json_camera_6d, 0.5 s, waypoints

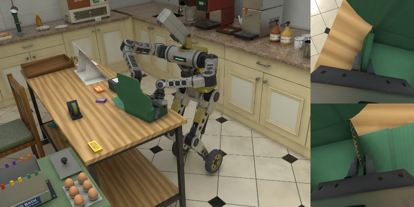R -152 11 2064, -13 96 26, -71 -27 65, 20. L 0 82 1900, -18 96 21, -70 -28 65, 9. Base. Camera 1781, -8 -88 -46
{"right": {"position": [-0.152, 0.011, 2.064], "rotation": [-0.693, 0.097, -0.714, -0.709, -0.270, 0.651], "gripper": 0.020}, "left": {"position": [0.000, 0.082, 1.900], "rotation": [-0.687, 0.028, -0.726, -0.703, -0.278, 0.655], "gripper": 0.009}, "base": [0.000, 0.000, 0.000]}

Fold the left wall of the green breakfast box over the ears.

{"right": {"position": [-0.146, 0.005, 2.067], "rotation": [-0.706, 0.223, -0.673, -0.708, -0.271, 0.653], "gripper": 0.020}, "left": {"position": [0.002, 0.093, 1.905], "rotation": [-0.687, 0.023, -0.726, -0.702, -0.275, 0.656], "gripper": 0.007}, "base": [0.000, 0.000, 0.000]}
